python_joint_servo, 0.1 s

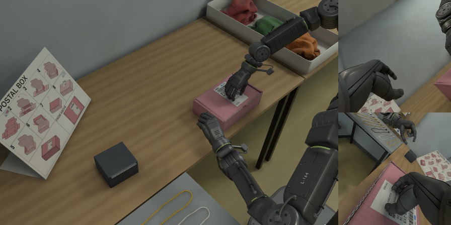R joints 97 14 -121 86 124 -27 -37, 490 71 87, 0 0 -100, 5 100 1, 35, tips 13 15 104, 18 63 105, 4 64 105, -10 64 102, -23 65 92. L joints -51 66 17 127 86 30 -31, 438 328 168, 85 -19 -50, -48 11 -87, 16, tips 13 -20 105, 13 -59 105, 5 -37 62, -8 -34 55, -18 -33 50. Torso joints 697. Base. Camera -66 941 1076, 50 -45 -74, -66 -75 1
right.servo_j([1.696, 0.236, -2.116, 1.509, 2.171, -0.479, -0.646])
right.gripper.move(0.035)
right.move_thumb(0.013, 0.015, 0.104)
right.move_index(0.018, 0.063, 0.105)
right.move_middle(0.004, 0.064, 0.105)
right.move_ring(-0.010, 0.064, 0.102)
right.move_little(-0.023, 0.065, 0.092)
left.servo_j([-0.898, 1.148, 0.289, 2.216, 1.508, 0.524, -0.543])
left.gripper.move(0.016)
left.move_thumb(0.013, -0.020, 0.105)
left.move_index(0.013, -0.059, 0.105)
left.move_middle(0.005, -0.037, 0.062)
left.move_ring(-0.008, -0.034, 0.055)
left.move_little(-0.018, -0.033, 0.050)
torso.move(0.697)
base.move(0.000, 0.000, 0.000)

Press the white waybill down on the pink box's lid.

right.servo_j([1.753, 0.243, -2.125, 1.549, 2.198, -0.484, -0.626])
right.gripper.move(0.036)
right.move_thumb(0.012, 0.015, 0.104)
right.move_index(0.017, 0.064, 0.105)
right.move_middle(0.004, 0.064, 0.106)
right.move_little(-0.023, 0.066, 0.091)
left.move_thumb(0.013, -0.020, 0.104)
left.move_index(0.013, -0.060, 0.106)
left.move_middle(0.005, -0.037, 0.061)
left.move_ring(-0.009, -0.034, 0.054)
